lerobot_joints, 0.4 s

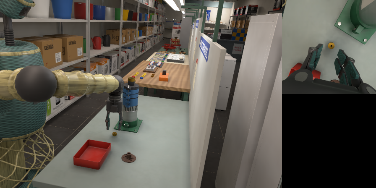R joints 106 20 75 112 100 76 -22, 598 104 812, 0 0 -100, 93 36 0, 48. Torso joints 478. Base. Camera 1058 -873 1359, -30 90 -32, 94 33 7
{"j1.pos": 105.5, "j2.pos": 19.6, "j3.pos": 75.5, "j4.pos": 112.0, "j5.pos": 100.3, "j6.pos": 76.4, "j7.pos": -21.7, "grip.pos": 42, "t1.pos": 478.3, "forward.pos": 0.0, "left.pos": 0.0, "turn_left.pos": 0.0}

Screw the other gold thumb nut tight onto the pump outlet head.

{"j1.pos": 103.6, "j2.pos": 18.8, "j3.pos": 73.5, "j4.pos": 111.5, "j5.pos": 97.8, "j6.pos": 74.5, "j7.pos": -21.3, "grip.pos": 34, "t1.pos": 478.3, "forward.pos": 0.1, "left.pos": 0.0, "turn_left.pos": 0.0}
